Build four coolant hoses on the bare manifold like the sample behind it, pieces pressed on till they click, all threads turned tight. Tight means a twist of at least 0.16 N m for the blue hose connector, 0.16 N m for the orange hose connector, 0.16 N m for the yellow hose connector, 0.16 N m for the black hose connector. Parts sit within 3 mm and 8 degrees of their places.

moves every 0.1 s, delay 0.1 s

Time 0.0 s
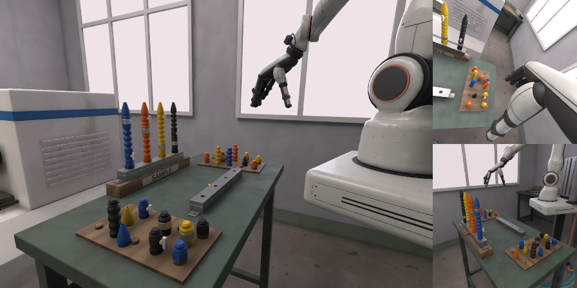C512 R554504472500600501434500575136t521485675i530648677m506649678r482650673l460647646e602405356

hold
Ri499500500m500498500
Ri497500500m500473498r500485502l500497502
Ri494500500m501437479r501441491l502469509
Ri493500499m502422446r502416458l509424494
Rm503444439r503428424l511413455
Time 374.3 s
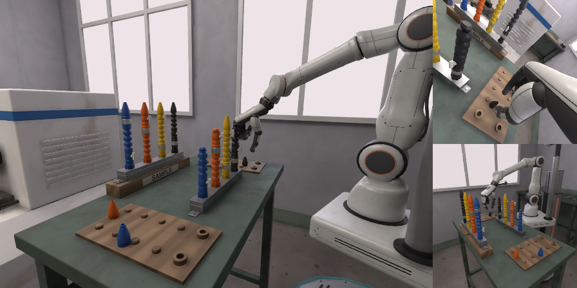C512 R531552475502600500405502532020t521537676i522596678m508562606r486557594l470555584e634457401

R500524500501499502500
R501528500
R501525500t500502500i500499500
R501518500t500504500i500497500
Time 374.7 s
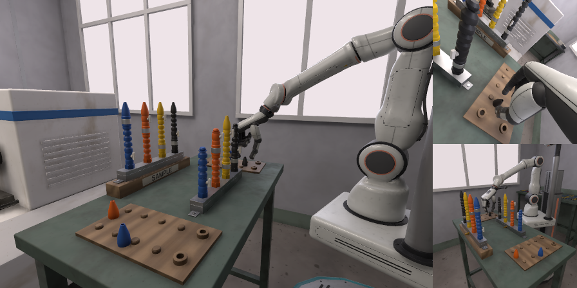C512 R530561475500600501405500531020t521537676i522596678m508562606r486557594l470555584e632457403

R501512500t500504500
Rt500504500i500497500
Rt500504500i500497500
R500499500i500497500
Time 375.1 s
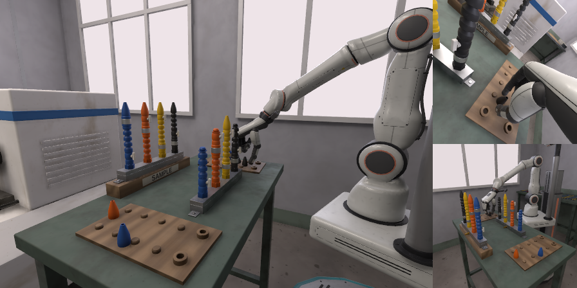C512 R530566475500600501405500531015t521541676i522593678m508562606r486557594l470555584e630456405

Rt500503500i500496500
Rt500503500m499500500
Rt500503500i501496500
Rt500504500i501496500
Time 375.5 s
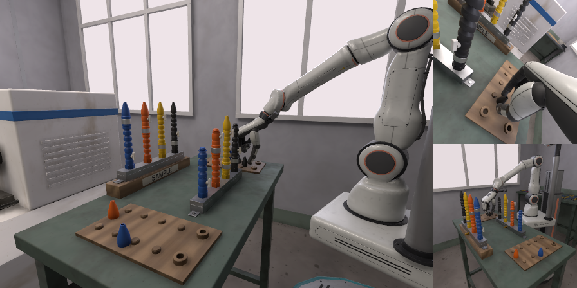C512 R530566475500600501405500531009t522545676i523590678m508562606r486557594l470555584e630456405

Ri500496500
Rt500504499i500496499m500500499
Rt501513496i501487496m501500496r500500497l500501497
Rt502523492i502478492m501500495r500500496l501500496
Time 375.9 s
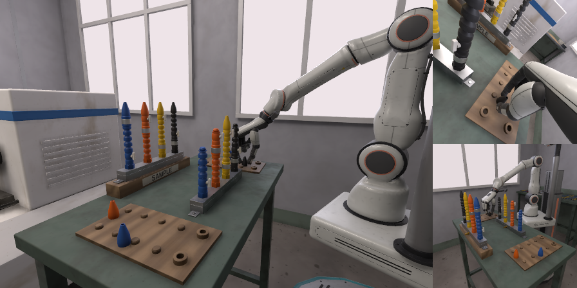C512 R530566475500600501405500531006t522547677i523588679m508562605r486557594l470555584e630456405

Rt503525491i503476491m501500495r500500496l501501496
R501498500t503525491i504475491m501500495r500500496l501501496
R501487500i504475491m500500496r500500496
R500474500m500500496r500501496l501501497
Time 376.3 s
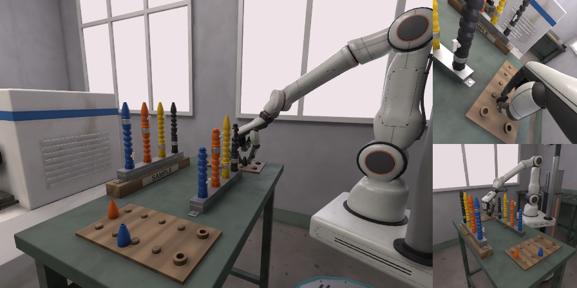C512 R530565475500600501405500531004t521549676i523586678m509562599r486557588l470557579e630456405

R500462498m500500496r500501496l500501497
R499456495
R497453491m500500496r500501496l500501497
R495452488m500500496r500501496l500501497
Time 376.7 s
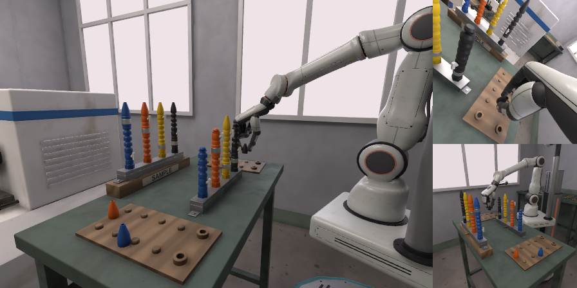C512 R530548474500600501405499531004t521549676i522586678m509562594r486558584l470558576e635457400

R493454484
R491454480499500500500m500501497r499502498l500501498
R490457476
R488461473
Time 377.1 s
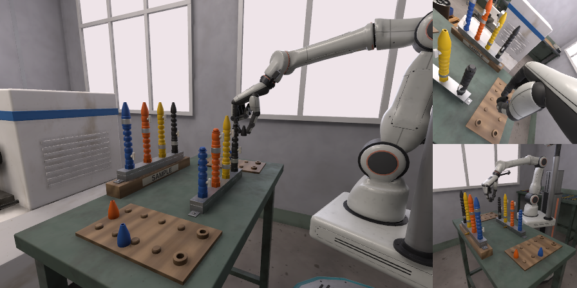C512 R527528466500600501405499531004t521549676i522586678m509563590r486560580l469559572e641458397

R486464469
R485467466
R485474464499500500500
R484481463
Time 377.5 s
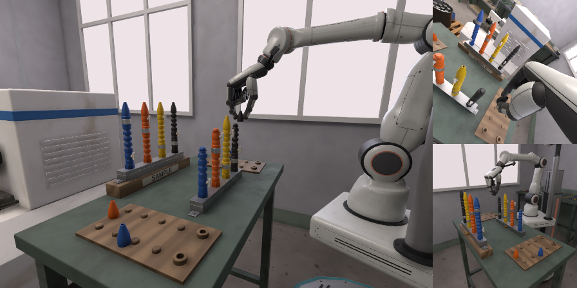C512 R521513452500600501405499531004t521549676i522586678m509563589r486560580l469560572e645459398

R486494468
R490505477
R496508488
hold
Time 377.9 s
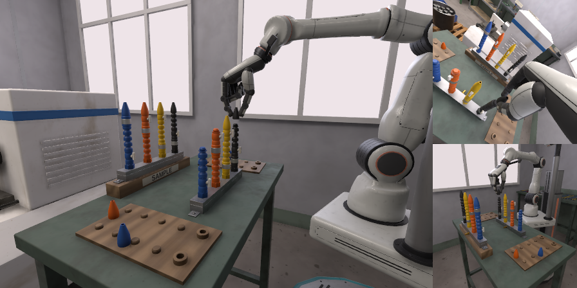C512 R516512439500600501405500532004t521549676i522586678m509563589r486560580l469560572e646459401

hold
hold
hold
hold
R500504500
